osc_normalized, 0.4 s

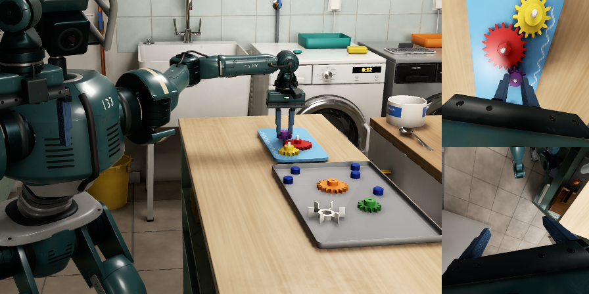R 350 -226 294, 0 0 -100, 0 100 0, 110. L 34 734 51, 0 0 -100, -65 -76 0, 25. Base. Camera 1223 -627 603, -70 64 -32, 68 74 0

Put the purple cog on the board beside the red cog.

[0.000, 0.000, 0.000, 0.000, 0.000, 0.000, -1.00, 0.000, 0.000, -0.058, 0.000, 0.000, 0.000, 1.00, 0.000, 0.000, 0.000]
